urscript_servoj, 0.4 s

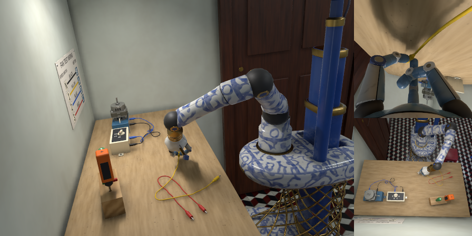R joints -57 49 -63 102 13 57 9, 501 -24 36, -5 -52 -85, 97 -23 8, 11, tips 0 -18 138, -18 -10 95, 1 2 141. Torso joints 413. Base. Camera 613 1056 664, -11 -91 -39, -98 16 -10
servoj([-0.9910, 0.8565, -1.1019, 1.7797, 0.2342, 0.9882, 0.1553])
rq_move(235)
set_thumb([0.000, -0.018, 0.138])
set_index([-0.018, -0.010, 0.095])
set_middle([0.001, 0.002, 0.141])
set_torso([0.413])
set_base([0.000, 0.000, 0.0000])

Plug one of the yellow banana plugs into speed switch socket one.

servoj([-1.0022, 0.8332, -1.1221, 1.7569, 0.2119, 1.0308, 0.1571])
set_thumb([0.000, -0.008, 0.132])
set_index([-0.018, -0.010, 0.096])
set_middle([0.001, -0.013, 0.135])
